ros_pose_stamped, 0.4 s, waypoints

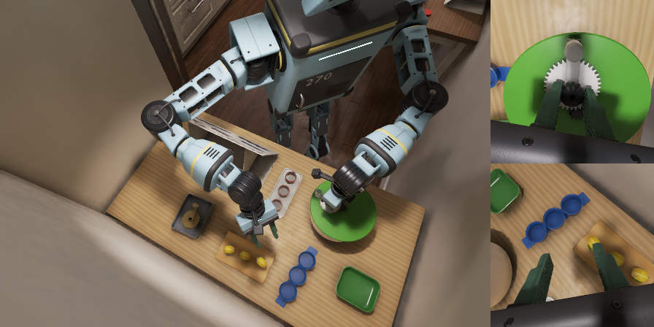R 499 -399 204, 56 7 -83, 13 -99 0, 50. L 451 -142 157, -1 0 -100, -41 91 0, 27. Base. Camera 617 -449 1047, -41 8 -91, 34 94 -7
right_pose: {position: {x: 0.4990, y: -0.3989, z: 0.2038}, orientation: {x: -0.954, y: -0.061, z: -0.294, w: 0.020}}
right_gripper: {position: 0.0502}
left_pose: {position: {x: 0.4512, y: -0.1425, z: 0.1566}, orientation: {x: 0.211, y: -0.977, z: 0.000, w: 0.003}}
left_gripper: {position: 0.0265}
base: {forward: 0.0000, left: 0.0000, turn_left: 0.000}

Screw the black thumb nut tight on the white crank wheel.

right_pose: {position: {x: 0.4992, y: -0.3988, z: 0.2039}, orientation: {x: -0.954, y: -0.061, z: -0.294, w: 0.021}}
left_pose: {position: {x: 0.4512, y: -0.1425, z: 0.1567}, orientation: {x: -0.234, y: -0.972, z: 0.003, w: 0.000}}
left_gripper: {position: 0.0000}
base: {forward: -0.0002, left: 0.0001, turn_left: 0.000}
